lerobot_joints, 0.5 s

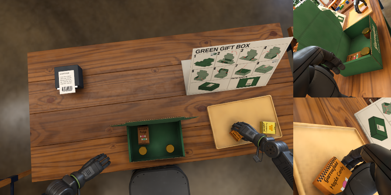R joints 38 77 -68 89 109 -30 -47, 459 -406 799, 0 0 -100, 79 61 0, 52, tips 13 6 105, 18 71 106, 3 71 106, -11 69 103, -23 70 92. L joints 50 90 -69 127 108 -33 -40, 388 251 943, 9 -15 -98, -49 85 -18, 52, tips 12 -7 105, 18 -72 105, 4 -72 105, -11 -72 102, -23 -74 92. Torso joints 730. Base. Camera 518 44 1851, 16 -1 -99, -10 -100 0
{"right_j1.pos": 38.0, "right_j2.pos": 77.3, "right_j3.pos": -68.3, "right_j4.pos": 89.4, "right_j5.pos": 109.3, "right_j6.pos": -29.8, "right_j7.pos": -47.1, "right_grip.pos": 65, "right_thumb_x.pos": 13.1, "right_thumb_y.pos": 6.3, "right_thumb_z.pos": 104.6, "right_index_x.pos": 17.6, "right_index_y.pos": 71.5, "right_index_z.pos": 105.7, "right_middle_x.pos": 3.4, "right_middle_y.pos": 70.9, "right_middle_z.pos": 105.8, "right_ring_x.pos": -10.8, "right_ring_y.pos": 69.5, "right_ring_z.pos": 102.6, "right_little_x.pos": -22.8, "right_little_y.pos": 70.3, "right_little_z.pos": 91.5, "left_j1.pos": 50.1, "left_j2.pos": 90.3, "left_j3.pos": -69.2, "left_j4.pos": 127.0, "left_j5.pos": 107.9, "left_j6.pos": -33.1, "left_j7.pos": -40.5, "left_grip.pos": 65, "left_thumb_x.pos": 12.3, "left_thumb_y.pos": -7.1, "left_thumb_z.pos": 104.6, "left_index_x.pos": 17.6, "left_index_y.pos": -71.6, "left_index_z.pos": 105.4, "left_middle_x.pos": 3.5, "left_middle_y.pos": -71.9, "left_middle_z.pos": 105.5, "left_ring_x.pos": -10.9, "left_ring_y.pos": -72.1, "left_ring_z.pos": 102.5, "left_little_x.pos": -23.4, "left_little_y.pos": -73.7, "left_little_z.pos": 92.1, "t1.pos": 730.2, "forward.pos": 0.0, "left.pos": 0.0, "turn_left.pos": 0.0}

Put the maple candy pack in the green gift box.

{"right_j1.pos": 39.7, "right_j2.pos": 79.9, "right_j3.pos": -67.5, "right_j4.pos": 92.7, "right_j5.pos": 107.7, "right_j6.pos": -31.7, "right_j7.pos": -43.7, "right_grip.pos": 44, "right_thumb_x.pos": 13.0, "right_thumb_y.pos": 25.9, "right_thumb_z.pos": 102.6, "right_index_x.pos": 17.1, "right_index_y.pos": 61.2, "right_index_z.pos": 104.7, "right_middle_x.pos": 3.4, "right_middle_y.pos": 65.0, "right_middle_z.pos": 104.3, "right_ring_x.pos": -10.8, "right_ring_y.pos": 67.5, "right_ring_z.pos": 101.6, "right_little_x.pos": -22.8, "right_little_y.pos": 69.9, "right_little_z.pos": 92.0, "left_j1.pos": 50.1, "left_j2.pos": 90.3, "left_j3.pos": -69.2, "left_j4.pos": 127.0, "left_j5.pos": 108.0, "left_j6.pos": -33.1, "left_j7.pos": -40.5, "left_grip.pos": 65, "left_thumb_x.pos": 12.4, "left_thumb_y.pos": -6.8, "left_thumb_z.pos": 104.5, "left_index_x.pos": 17.6, "left_index_y.pos": -71.8, "left_index_z.pos": 105.4, "left_middle_x.pos": 3.6, "left_middle_y.pos": -72.1, "left_middle_z.pos": 105.5, "left_ring_x.pos": -10.9, "left_ring_y.pos": -72.3, "left_ring_z.pos": 102.5, "left_little_x.pos": -23.2, "left_little_y.pos": -72.9, "left_little_z.pos": 92.1, "t1.pos": 730.2, "forward.pos": 0.0, "left.pos": 0.0, "turn_left.pos": 0.0}
